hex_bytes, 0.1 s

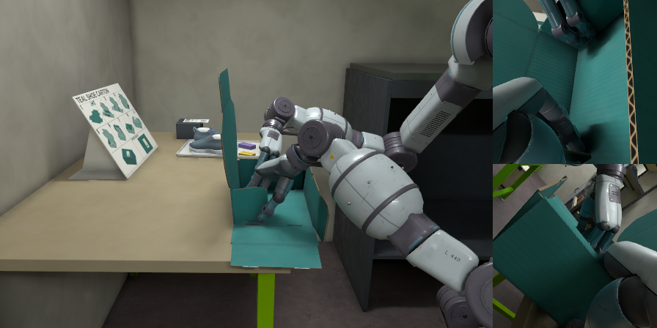R 43 411 1179, -36 91 -20, -6 -24 -97, 5, tips 20 52 150, 31 77 154, 6 79 155. L 35 413 946, -39 90 -21, 55 4 -84, 9, tips 21 -42 153, 29 -71 152, 6 -73 154. Base. Camera 1217, 0 29 96, 100 -1 0

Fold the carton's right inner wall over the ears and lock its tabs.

800800800800800800FFF800800800800800800800800800800800800800800800E0A800800800800800800800800800800800800
